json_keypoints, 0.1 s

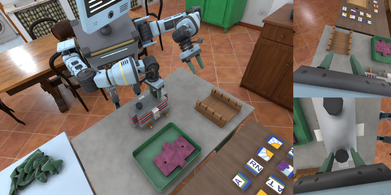R 469 118 140, 0 0 -100, -94 -34 0, 52. L 499 375 227, 63 16 -76, 25 -97 0, 52. Base. Camera 1068 -92 810, -66 17 -73, 39 91 -14
{"right": {"points": [468.8, 117.3, 259.6, 502.8, 129.9, 139.6, 435.0, 105.3, 139.5]}, "left": {"points": [424.0, 356.3, 318.6, 507.9, 340.6, 227.0, 490.1, 410.2, 226.9]}, "base": [0.0, 0.0, 0.000]}

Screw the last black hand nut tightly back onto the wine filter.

{"right": {"points": [467.8, 116.9, 258.6, 496.3, 140.9, 138.9, 441.3, 94.2, 138.2]}, "left": {"points": [424.0, 356.1, 318.8, 507.9, 340.3, 227.2, 490.1, 410.0, 227.1]}, "base": [-0.1, 0.1, 0.000]}
